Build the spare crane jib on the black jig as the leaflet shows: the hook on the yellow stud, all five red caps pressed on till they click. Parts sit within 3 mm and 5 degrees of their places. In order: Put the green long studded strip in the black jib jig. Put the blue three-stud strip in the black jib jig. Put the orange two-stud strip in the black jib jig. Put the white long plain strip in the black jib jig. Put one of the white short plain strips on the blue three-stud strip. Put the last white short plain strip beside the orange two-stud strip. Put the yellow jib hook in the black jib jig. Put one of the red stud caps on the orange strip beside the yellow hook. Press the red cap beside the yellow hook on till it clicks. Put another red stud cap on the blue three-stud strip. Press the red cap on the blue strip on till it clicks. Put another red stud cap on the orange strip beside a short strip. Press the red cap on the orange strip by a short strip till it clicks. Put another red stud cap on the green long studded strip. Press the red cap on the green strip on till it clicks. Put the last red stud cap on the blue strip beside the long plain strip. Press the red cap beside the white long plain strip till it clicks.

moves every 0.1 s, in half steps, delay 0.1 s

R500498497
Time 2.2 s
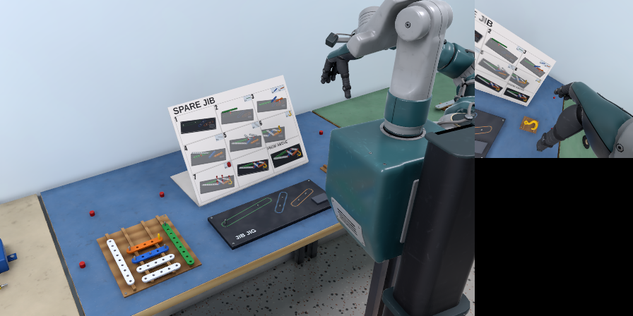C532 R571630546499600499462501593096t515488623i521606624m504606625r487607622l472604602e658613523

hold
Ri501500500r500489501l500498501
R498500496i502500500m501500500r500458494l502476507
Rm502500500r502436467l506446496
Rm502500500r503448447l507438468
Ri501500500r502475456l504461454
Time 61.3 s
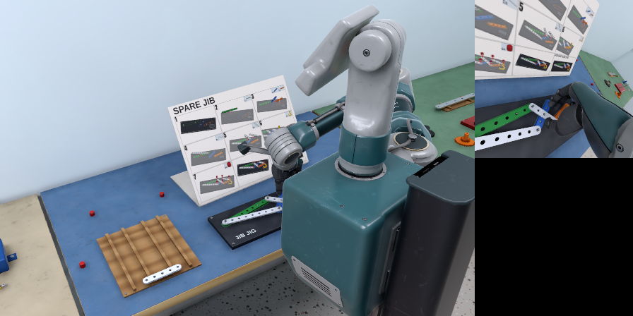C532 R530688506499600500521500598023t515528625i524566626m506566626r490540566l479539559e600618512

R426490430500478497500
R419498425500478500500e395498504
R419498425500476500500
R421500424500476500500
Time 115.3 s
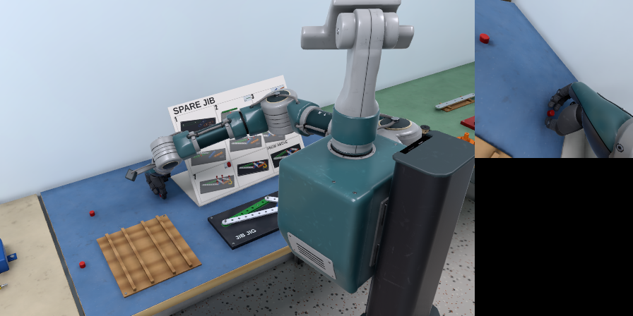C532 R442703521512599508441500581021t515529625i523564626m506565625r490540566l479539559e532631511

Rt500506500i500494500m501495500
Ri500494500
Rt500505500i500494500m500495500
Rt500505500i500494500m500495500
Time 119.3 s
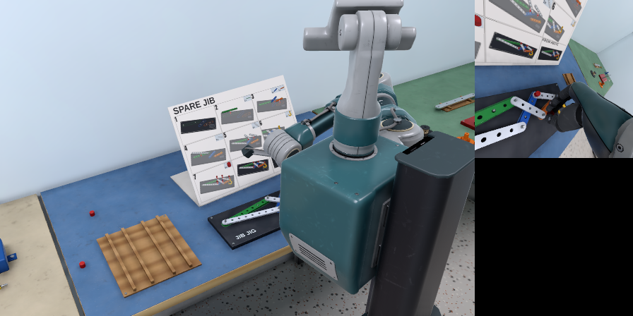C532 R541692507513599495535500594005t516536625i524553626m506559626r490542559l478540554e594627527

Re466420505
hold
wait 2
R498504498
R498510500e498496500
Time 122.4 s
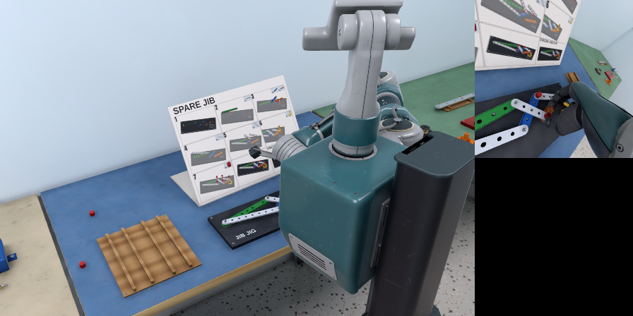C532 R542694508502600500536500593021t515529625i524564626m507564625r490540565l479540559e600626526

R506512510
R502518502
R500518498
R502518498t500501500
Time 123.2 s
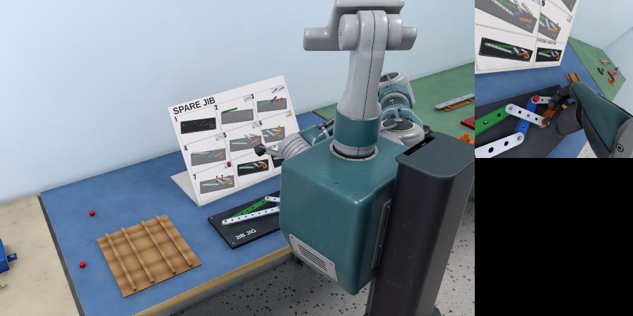C532 R544695511499600500536501593020t515529624i524564626m507564625r490540566l478539559e605626525

R500466498502500500500e506482500
R500450494e508472500
R500454492
R500466496500500500500
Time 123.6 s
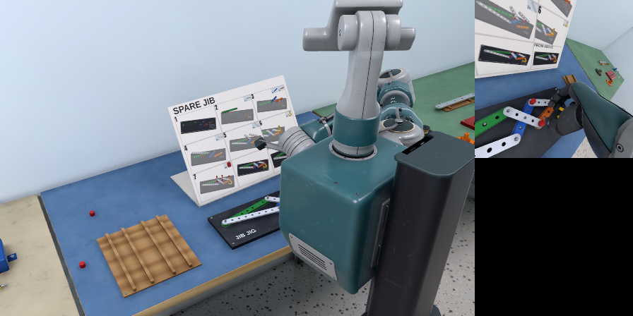C532 R544689511499600500536501593020t515529625i524564626m507564625r490540566l478539559e606623525

R498482498
hold
hold
R500500496
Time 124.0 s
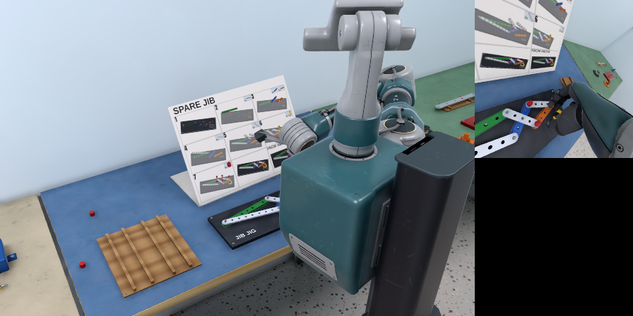C532 R544685511499600500536501593020t515529625i524564626m507564625r490540566l478539559e606621525

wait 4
R498498496
hold
hold
hold
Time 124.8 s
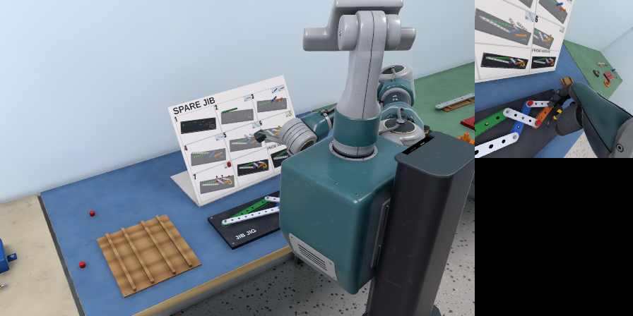C532 R544685511499600500536501593020t515529625i524564626m507564625r490540566l478539559e606621525

B500503500
B501512499
B502526499
R496498494 B503540499
B503550499
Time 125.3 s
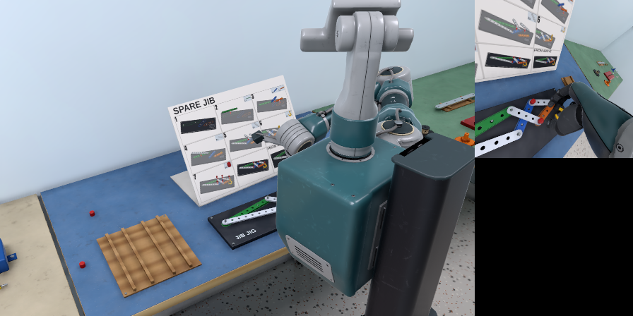C532 R541685508499600499536501593020t515530625i524564626m507564625r490540566l478539559e602621522

B504558498
B505562497
B505563497
B505561497
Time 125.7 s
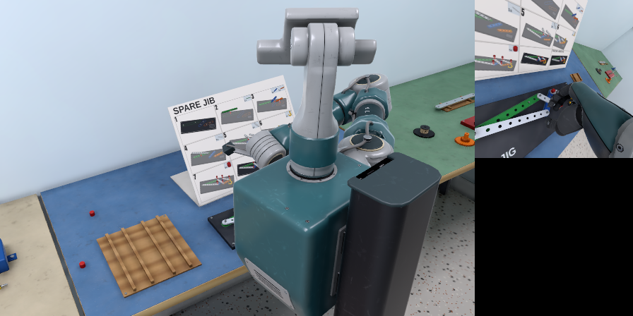C532 R521685493499600500536501593020t515530625i524564626m507564625r490540566l478539559e583621507

B504556498
B504549498
B503538498
B502526499
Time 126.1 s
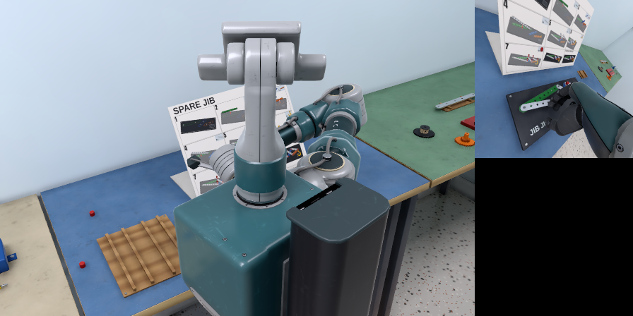C532 R502685479499600500537501593020t515530625i524564626m507564625r490540566l478539559e565621492

B501512500
hold
hold
R476500503500496500500 B500501500
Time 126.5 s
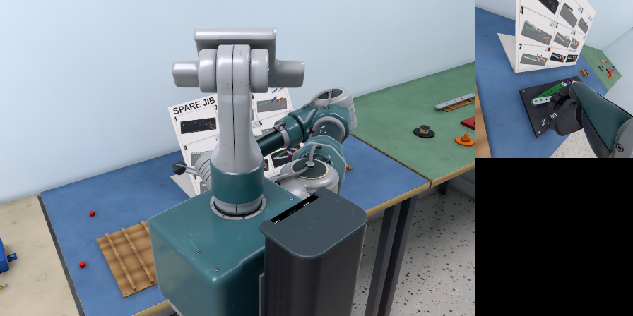C532 R497685475499600500537501593020t515530625i524564626m507564625r490540566l478539559e560621488

R446498507500490500500
R417498512502482498500
R403498521502480500500
R397498525500478500500e429492512
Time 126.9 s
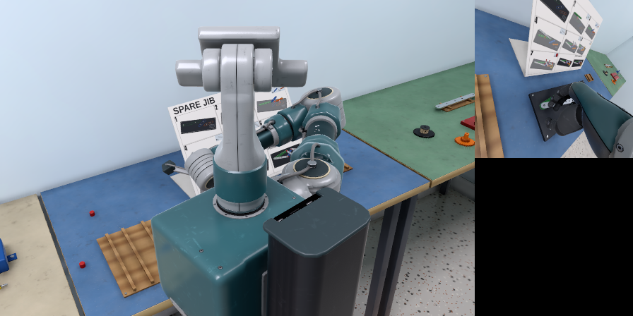C532 R487685477500600500530500595020t515530625i524564626m507564625r490540566l478539559e551621490

R395498526500476500500e426488506
R393498524502476502500e430488504
R393498524502478502500
R393498526500478500500
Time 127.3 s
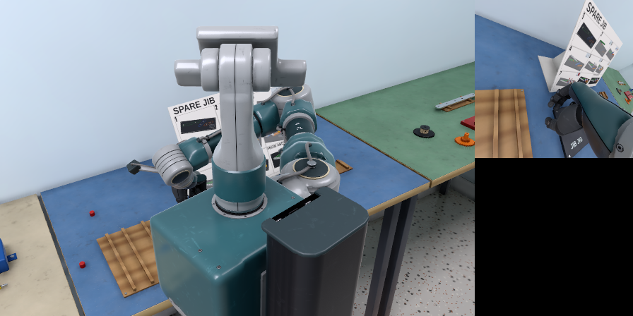C532 R464685482500600500514500599020t515530625i524564626m507564625r490540566l478539559e534619492

R391498526500476500500
R391498526502476502500
R393498526502476502500e433500488
R393498524500476502500e431498484
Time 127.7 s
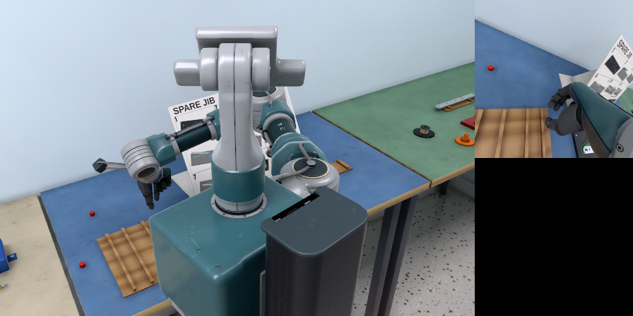C532 R438685489501600500495500600020t515530625i524564626m507564625r490540566l478539559e515619489

R393498526500476502500e429500480
R393498526502476502500e433506478
R393498526502478502500e428506472
R395502526502478502500
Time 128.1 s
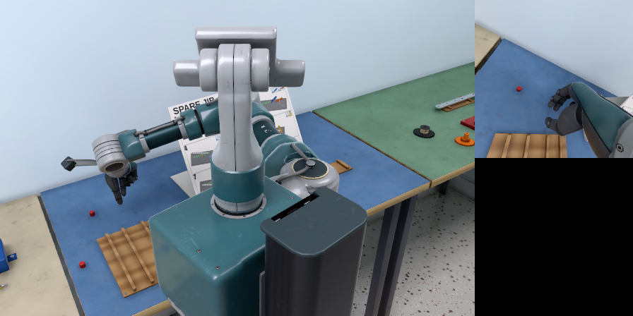C532 R418685494501600499480501598020t515530625i524564626m507564625r490540566l478539559e504619486

R403508523502478502500
R429528518502484502500
R458550510502492502500
R482556505502496502500
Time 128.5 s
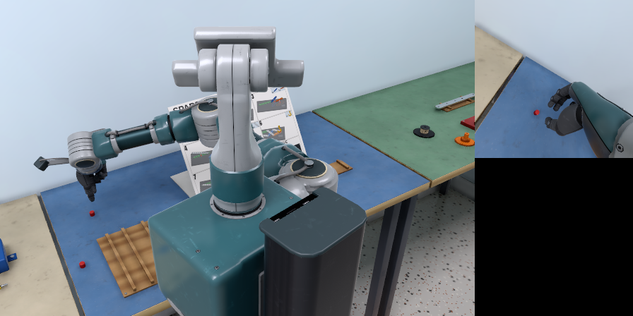C532 R398688498501600500466500594020t515530625i524564626m507564625r490540566l478539559e489623479

R496548500
R502528498
hold
R502500498500500500500
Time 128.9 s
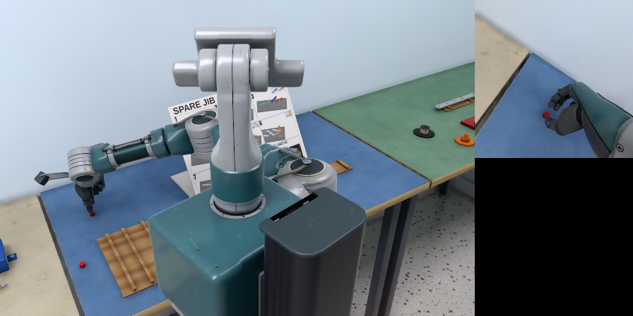C532 R396698499500600500464500593020t515530625i524564626m507564625r490540566l478539559e487629477

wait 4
R500498498
R502498500
hold
hold
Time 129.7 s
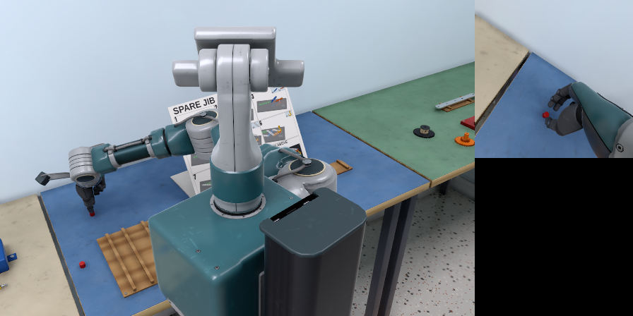C532 R396698500500600500464500593020t515530625i524564626m507564625r490540566l478539559e487629477

hold
R498510494
R496520492
R498524492e492510492
R500520496e494506494
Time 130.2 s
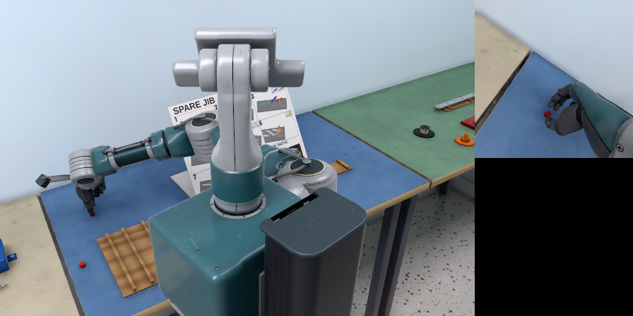C532 R396700499500600500464500593020t515530625i524564626m507564625r490540566l478539559e487630476

R500510498
R500504498
hold
hold
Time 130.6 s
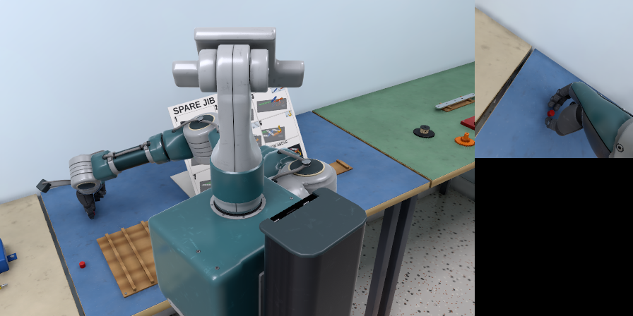C532 R395703499500600500464500593020t515530625i524564626m507564625r490540566l478539559e486631476

Rt500503500i500496500m500497500
Rt500506500i500494500m500495500
Ri500494500
Rt500505500i500493500m500495500
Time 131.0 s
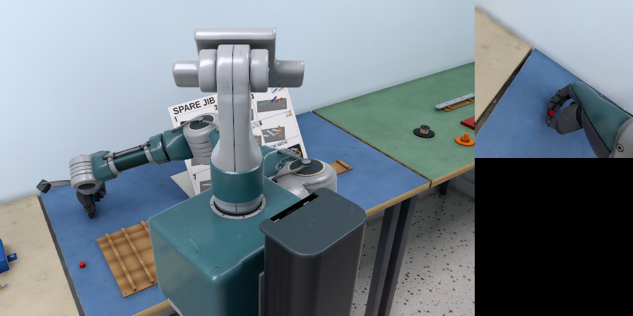C532 R395703499500600500464500593013t515533625i524560626m507561625r490540566l478539559e486631476

Rt500505500i500494500m500495500
Rt500500499i500493500m499500500
Rt500504499i499498499m500498499
Rt500508497i499498498m500497498r500500498l501500498
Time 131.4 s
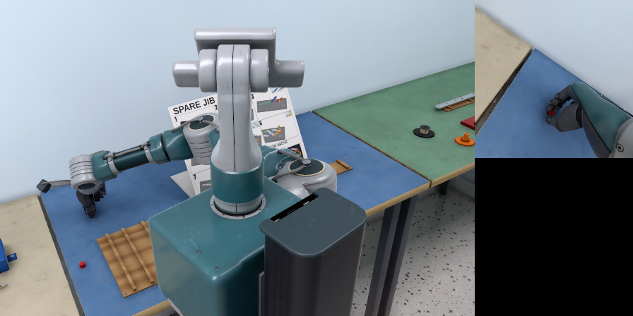C532 R395703499500600500464500593008t515534625i524554627m506559626r490540566l478539559e486631476

Rt501507499i499500499m500497499r500500497
Rt501506498l501500497
Rt501505499r500500497
Ri500497499r500501498l500501498
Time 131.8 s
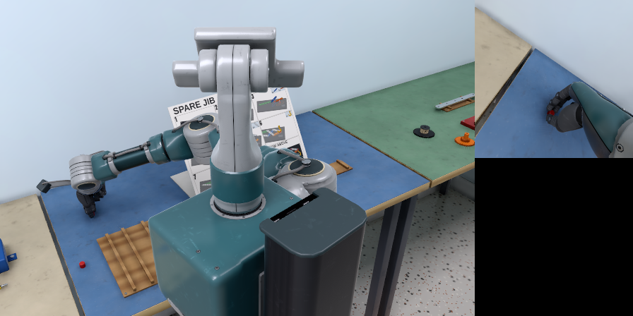C532 R395703499500600500464500593006t515536624i524556626m506559626r490540563l479539557e486631476

hold
R500494498
R500474498
R502448498
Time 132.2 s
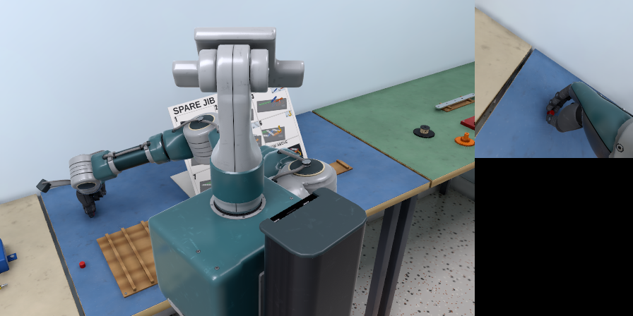C532 R395702499500600500464500593006t515536625i524555626m506559626r490541561l479540555e486631476

R508428498
R518422497
R546440498
R578466500e572468540
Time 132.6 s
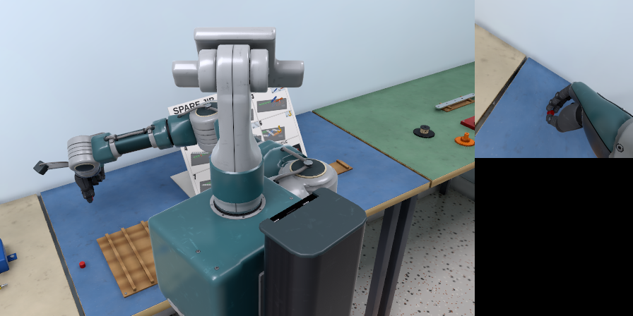C532 R398687499500600501464499593006t515536625i524555626m506559626r490541561l479540555e489624479

R600486501t500505498i499498499m500496498r500500499e586478542
R608494500t500506498l500500499e596484537
R612500500498502500500r500500498e604494533
R614502500e603492525
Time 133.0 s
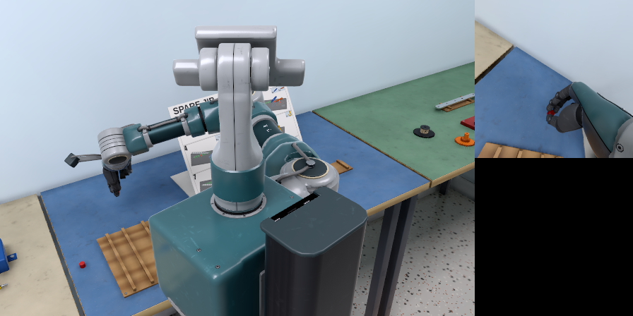C532 R419684500499600501464499593006t515536624i524555625m506559625r490541561l479540555e508619487

R614502500
R612500500
R612500502
R612502502500502498500
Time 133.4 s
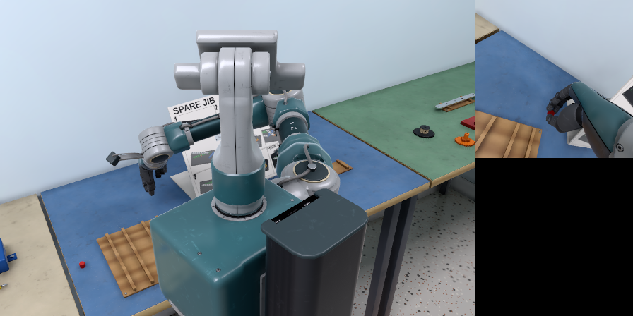C532 R444685500499600500465499594006t515536624i524555625m506559625r490541559l478540554e531618491

R612502504e614496488
R611500508
R611500510t499505499
R611504512i500499500
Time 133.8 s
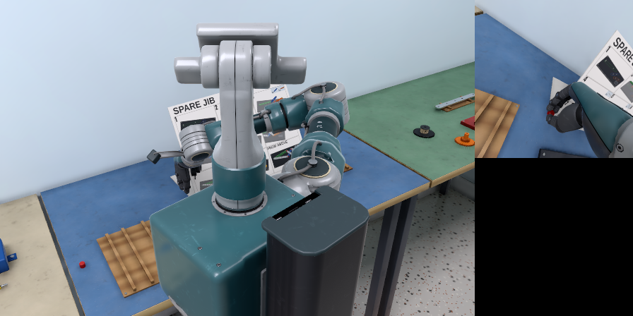C532 R468685502499600500466499594006t515536624i524555625m506559625r490541559l478540554e555617489

R609500514m500497499
R609500516500502500500r500500501
R611498516t500505498
R611498516500502498500
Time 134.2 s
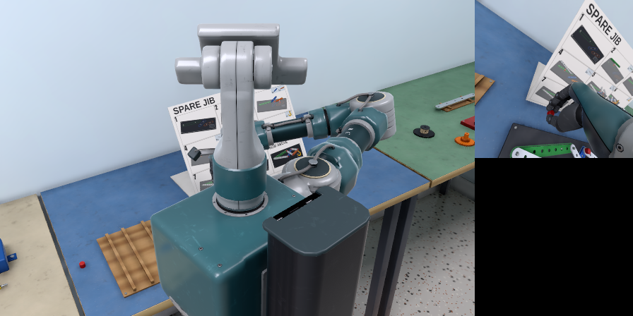C532 R492685506499600500466499594006t515536625i524555626m506559626r490541560l478540554e580619478

R609498516
R605502514e581514412
R591516513e562518423
R571530510i499498499m500496498
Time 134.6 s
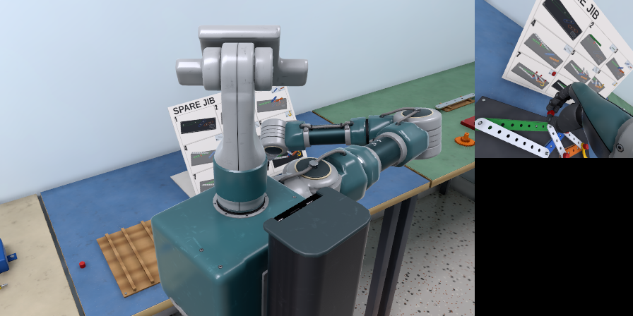C532 R515685510500600500467500594006t515536624i524555626m506559626r490541560l478540554e599621461

R538540506t501505499
R516540501t501506499r499501499
R502526498
hold
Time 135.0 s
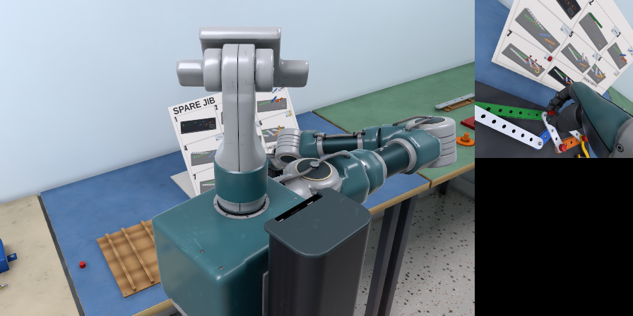C532 R522693512500600500467500594006t515536625i524555625m507559625r490541560l478540554e604623455

Rt500505499i500499500
hold
Rr500500501
hold
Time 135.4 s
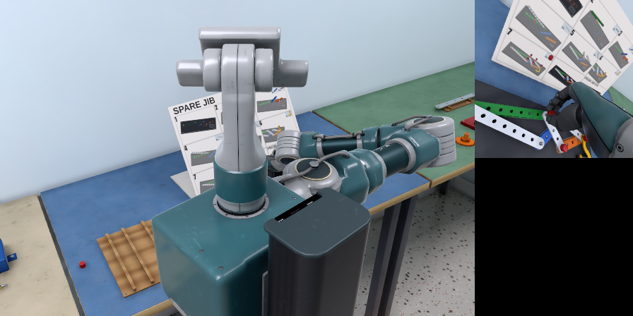C532 R522694512500600500467500594007t515536625i524555626m507559625r490542560l478540554e604623455

hold
R498498498
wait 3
R500504498
R498512498
R498514496
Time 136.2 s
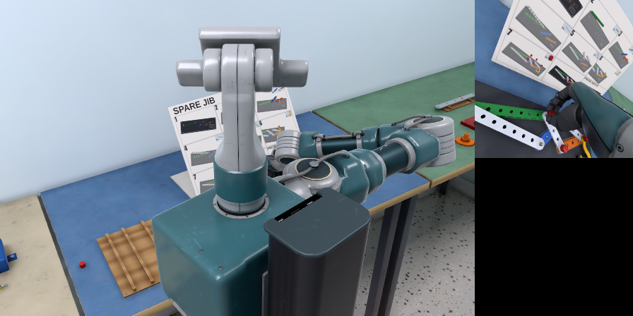C532 R522694512500600500467500594007t515536625i524555626m507559625r490542560l478540554e604623455

R500514496
hold
Rt500506498r500500499
Ri499498499
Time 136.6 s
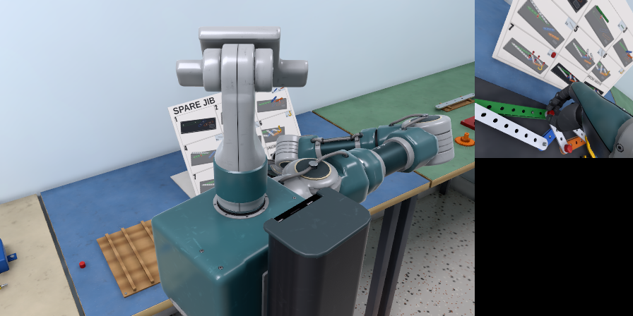C532 R522697511500600500467500594007t515536625i524555626m507559625r490542560l478540554e603623456

hold
Rt500504499m500497499
Rt500502500i500499500m500499500
Rt500499500i500501500m500501500
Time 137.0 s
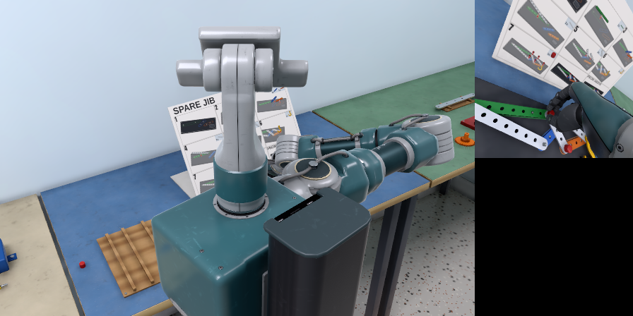C532 R522697511500600500467500594006t515536625i523555625m507559625r490542560l478540554e603623456

Rt500499500i500502500m500501500
Rt500498500i500503500m500502500
Rt500498500i500503500m500503500
Rt500495500i500507500m500506500r500500501l500500501
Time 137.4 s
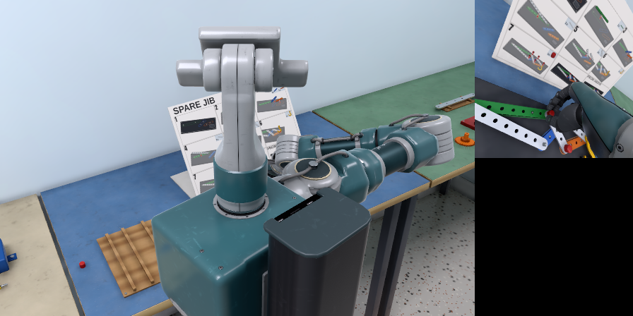C532 R522697511500600500467500594010t515534625i524557626m507561626r490542560l478540554e603623456

Ri500507500m500504500r500499503l500500502
Rm500501500r500498503
Ri500502500r500498503
R500496498r500499503l500500502
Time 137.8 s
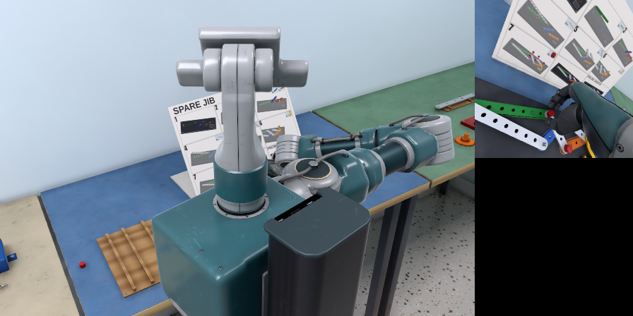C532 R522697511500600500467500594021t515529625i524564626m507565626r490541562l478540556e603623456

R498486500
R498474504
R497480516r500501501l501500501
R493492526
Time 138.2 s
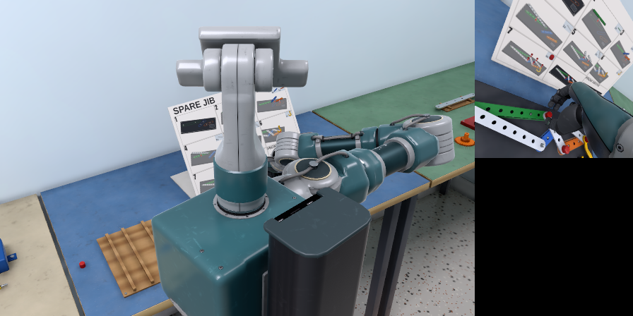C532 R522694513500600500467500594020t515529625i524564626m507564626r490540565l478540558e603622456

R493506520498500500500
R496514508l500499501
R500518500
R500516498
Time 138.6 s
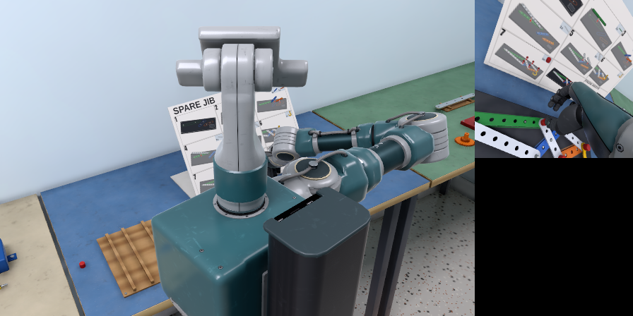C532 R521695517500600499467501594021t515529625i524564626m507564626r490540566l479540558e602622458

R502516498t500501499
hold
hold
hold
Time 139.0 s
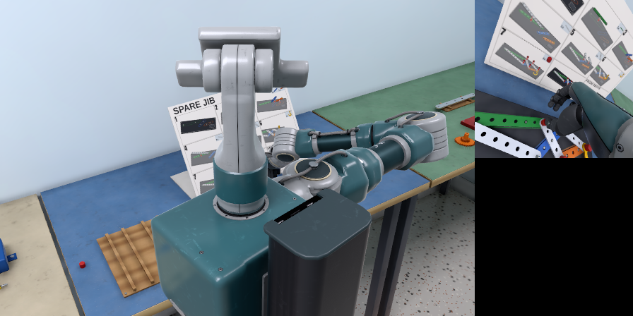C532 R521695516500600499467500594021t515529624i524564626m507564626r490540566l478539559e601622459

hold
R500492498
R498468496
R481446489502500502500
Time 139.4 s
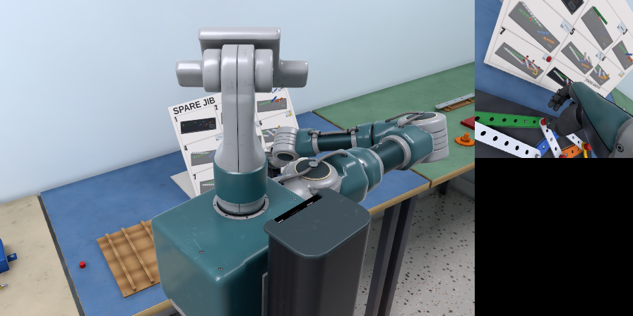C532 R521694516500600499467501594020t515529624i524564626m507564626r490540566l478539559e601622459

R463442476
R436462461
R415484450
R407496445
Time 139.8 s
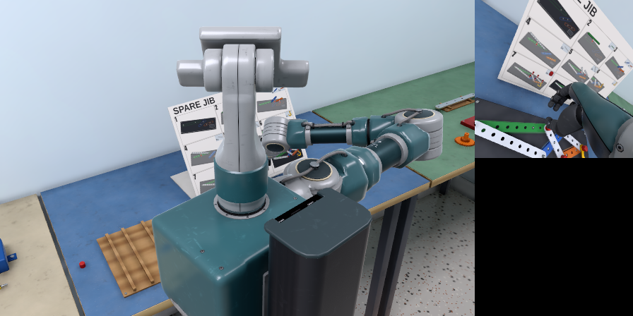C532 R511685511499600499467500595020t515530624i524564626m507564626r490540566l478539559e600622461

R405498445500502500500
R405498445
R405498443500502500500
R407500443
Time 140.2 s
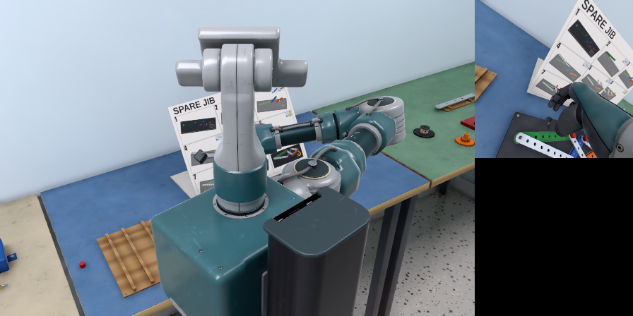C532 R491685499499600499468500595020t515530624i524564626m507564626r490540566l478539559e584621475

R407498443
R407498443500502500500
R405498443
R405498443
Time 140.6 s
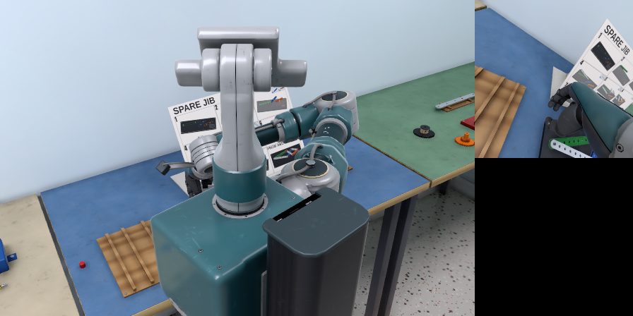C532 R468684486499600499470500595020t515530624i524564626m507564626r490540566l478539559e554622489

R407500443
R407500443
R407498443502502500500
R405498443
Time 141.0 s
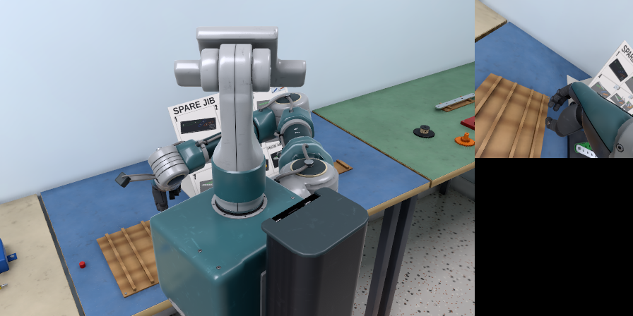C532 R451685476499600499470501595020t515530624i524564626m507564626r490540566l478539559e534625491

R405500445
R407498445500502500500e380444474
R409498443e384442466
R405494445e396478457
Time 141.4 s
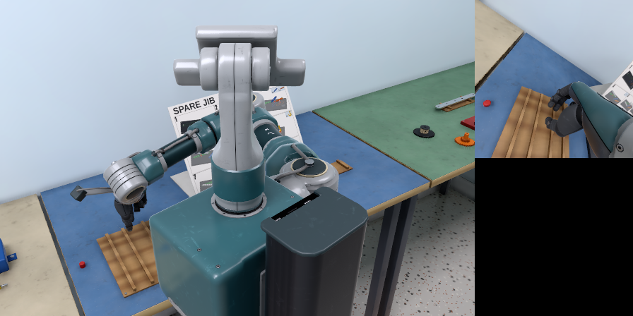C532 R430684464500600500472500596020t515530624i524564626m507564626r490540566l478539559e508623487

R407502443e407512453
R409502447e415510450
R419512448500502500500e423514448
R442530463
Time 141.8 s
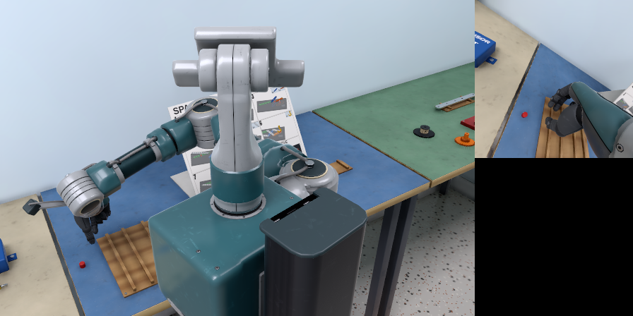C532 R411685453500600500472501596020t515530624i524564626m507564626r490540566l478539559e487621477

R465548478
R485554491
R498548496
R502528498
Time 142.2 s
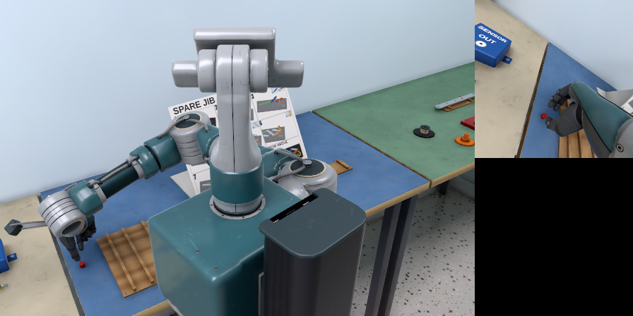C532 R404696448501600500473501596020t515530624i524564626m507564626r490540566l478539559e478629470

hold
hold
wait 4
R502500500
hold
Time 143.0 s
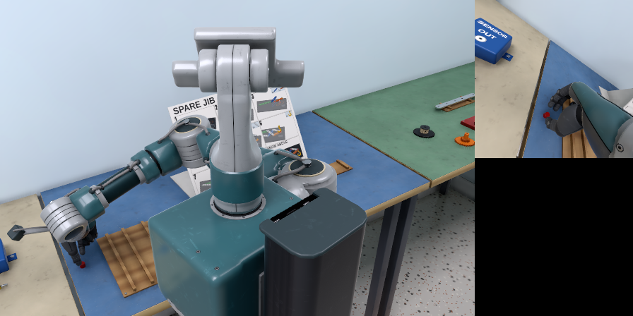C532 R404697448500600500473500596020t515530624i524564626m507564626r490540566l478539559e478629470

hold
hold
R500510496
R502522494502500500500
